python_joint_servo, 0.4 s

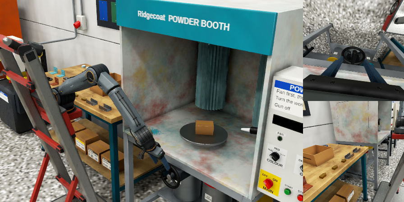R joints 85 54 78 39 52 -111, 227 -701 877, 50 0 -87, -1 100 -1, 84. Torso joints 668. Camera -923 -1823 1923, 64 67 -38, 72 -69 0
arm.servo_j([1.488, 0.937, 1.366, 0.679, 0.912, -1.941])
arm.gripper.move(0.084)
torso.move(0.668)

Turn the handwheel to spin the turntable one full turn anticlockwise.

arm.servo_j([1.450, 1.013, 1.342, 0.715, 0.852, -1.949])
arm.gripper.move(0.033)
